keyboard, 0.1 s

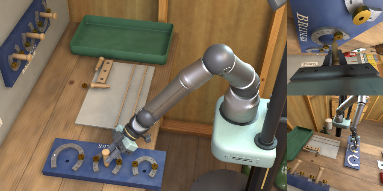R -141 1289 1018, -68 66 -32, 42 0 -91, 20. Base. Camera 1373, 0 69 72, 100 0 0

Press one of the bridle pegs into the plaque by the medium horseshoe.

> a1 f3 x20
